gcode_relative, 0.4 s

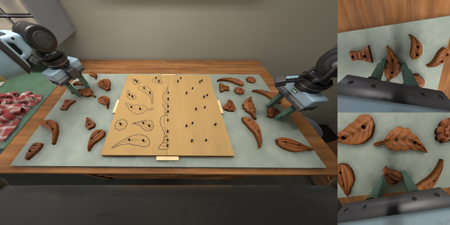R 476 -409 28, 0 0 -100, 99 10 0, 45. L 590 385 28, 0 -1 -100, 93 -36 1, 43. Base. Head 0 55. Camera 221 0 380, 57 0 -82, 0 -100 0

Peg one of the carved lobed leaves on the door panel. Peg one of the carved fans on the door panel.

T1 G91 G1 X2.5 Y4.5 Z26.4 A0.0 B0.0 C0.3 S34.9
T2 G91 G1 X0.0 Y0.0 Z0.0 A0.0 B0.0 C0.0 S33.4
